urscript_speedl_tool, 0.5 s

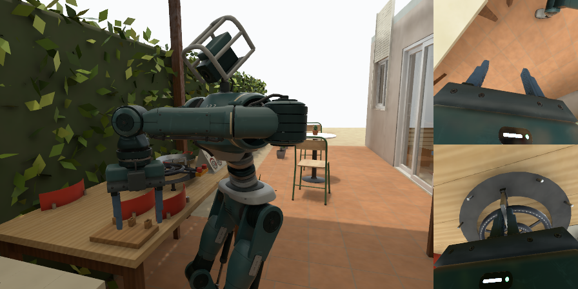R -475 330 1596, 1 100 -1, 32 1 95, 7. L -171 240 520, 0 100 0, 95 0 31, 70. Base. Camera 471, 0 16 99, 100 3 0

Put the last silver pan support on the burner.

speedl(in_tool([0.000, 0.000, 0.025, 0.00, 0.00, 0.00]), a=5) # right
rq_move(255) # right
speedl(in_tool([0.000, 0.000, 0.000, 0.00, 0.00, 0.00]), a=5) # left
rq_move(94) # left
set_base([0.000, 0.000, 0.000])
